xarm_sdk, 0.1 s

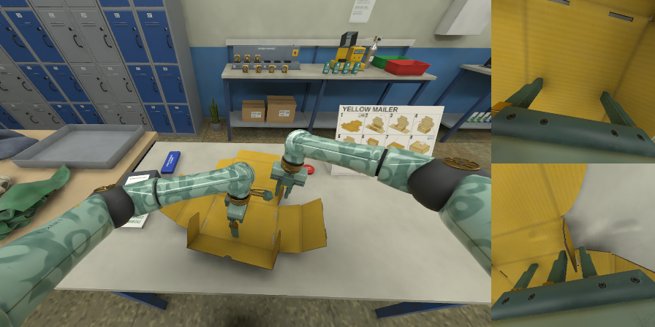R 550 -91 836, -12 9 -99, -18 -98 -7, 24. L 462 52 795, 0 -1 -100, -99 17 0, 110. Base. Head 5 43. Camera 171 7 1323, 73 7 -68, 9 -100 0
right.set_servo_cartesian([550.0, -90.6, 836.3, -175.9, 7.5, -9.7])
right.set_gripper_position(185)
left.set_servo_cartesian([462.1, 51.5, 794.8, -180.0, -0.3, -99.7])
left.set_gripper_position(849)
base.move(0.0, 0.0, 0.0)
head.move(5.3, 42.5)

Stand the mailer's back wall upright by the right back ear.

right.set_servo_cartesian([571.6, -93.9, 836.4, -175.0, 5.5, -9.6])
right.set_gripper_position(162)
left.set_servo_cartesian([460.3, 53.3, 785.4, -180.0, -0.3, -100.0])
left.set_gripper_position(850)
base.move(0.0, -0.1, 0.0)
